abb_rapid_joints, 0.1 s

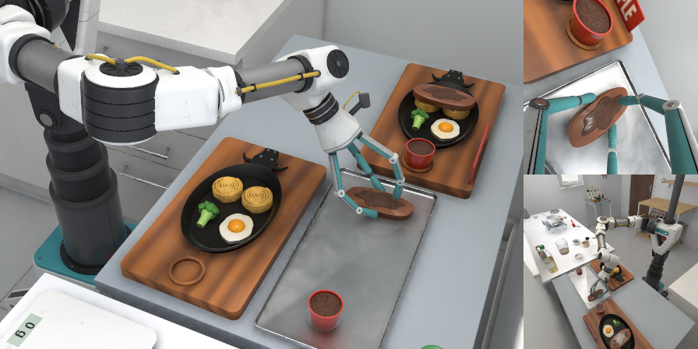R joints 104 28 -106 90 -119 62 -47, 737 -49 879, 62 0 -78, 40 -86 31, 51, tips 0 -35 199, 20 12 196, -31 21 199. Torso joints 284. Base. Camera 857 -993 1763, -27 69 -67, 93 36 0
MoveAbsJ [104.4,27.6,-106.4,89.5,-119.3,62.1,-47.0], vmax, fine, tool0;
g_MoveTo 50.9;
Set_thumb [0.0,-35.3,198.7];
Set_index [19.7,11.5,196.5];
Set_middle [-30.8,21.4,198.9];
Set_torso [283.6];
Set_base [0.0,0.0,0.0];

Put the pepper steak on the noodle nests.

MoveAbsJ [106.1,28.0,-105.5,90.0,-117.5,63.4,-48.2], vmax, fine, tool0;
g_MoveTo 35.9;
Set_thumb [0.0,-25.4,197.2];
Set_index [18.8,11.2,196.3];
Set_middle [-20.8,8.4,196.9];
Set_base [0.1,0.0,0.0];
